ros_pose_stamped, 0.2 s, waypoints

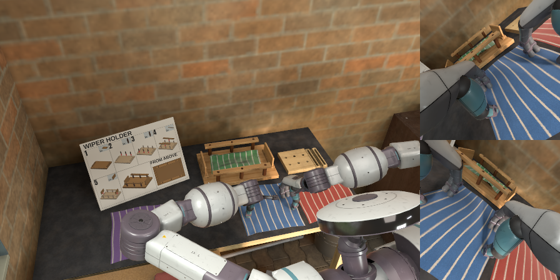R 646 -128 21, -1 0 -100, 100 1 -1, 52, tips 21 22 154, 30 95 155, 5 95 155. L 675 61 21, 1 1 -100, -96 26 0, 52, tips 21 -22 153, 30 -94 154, 5 -94 154. Base. Camera -265 565 1261, 73 -26 -63, -35 -94 -1
right_pose: {position: {x: 0.6463, y: -0.1284, z: 0.0214}, orientation: {x: -0.703, y: -0.711, z: 0.000, w: 0.003}}
right_gripper: {position: 0.0520}
right_thumb: {thumb_x: 0.0213, thumb_y: 0.0221, thumb_z: 0.1537}
right_index: {index_x: 0.0297, index_y: 0.0946, index_z: 0.1550}
right_middle: {middle_x: 0.0055, middle_y: 0.0945, middle_z: 0.1547}
left_pose: {position: {x: 0.6747, y: 0.0611, z: 0.0208}, orientation: {x: -0.607, y: 0.795, z: 0.002, w: 0.007}}
left_gripper: {position: 0.0516}
left_thumb: {thumb_x: 0.0214, thumb_y: -0.0221, thumb_z: 0.1530}
left_index: {index_x: 0.0298, index_y: -0.0942, index_z: 0.1544}
left_middle: {middle_x: 0.0053, middle_y: -0.0940, middle_z: 0.1541}
base: {forward: 0.0000, left: 0.0000, turn_left: 0.000}

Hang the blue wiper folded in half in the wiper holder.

right_pose: {position: {x: 0.6463, y: -0.1284, z: 0.0180}, orientation: {x: -0.703, y: -0.711, z: 0.000, w: 0.003}}
right_thumb: {thumb_x: 0.0214, thumb_y: 0.0224, thumb_z: 0.1537}
right_index: {index_x: 0.0297, index_y: 0.0940, index_z: 0.1550}
right_middle: {middle_x: 0.0055, middle_y: 0.0942, middle_z: 0.1546}
left_pose: {position: {x: 0.6747, y: 0.0611, z: 0.0168}, orientation: {x: -0.607, y: 0.795, z: 0.002, w: 0.007}}
left_gripper: {position: 0.0514}
left_thumb: {thumb_x: 0.0215, thumb_y: -0.0218, thumb_z: 0.1531}
left_middle: {middle_x: 0.0053, middle_y: -0.0941, middle_z: 0.1541}
